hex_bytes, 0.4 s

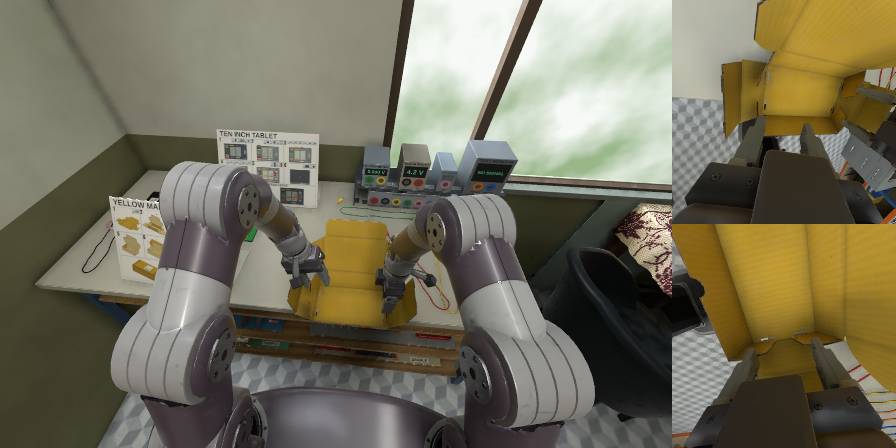R 146 715 398, -5 100 2, 11 -1 99, 75. L -54 644 406, 28 96 -1, 95 -28 -11, 50. Base. Camera 792, 0 72 69, 100 0 0

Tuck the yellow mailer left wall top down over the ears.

8048018008008008003157F640B6ED5C17FE7F4780800800800
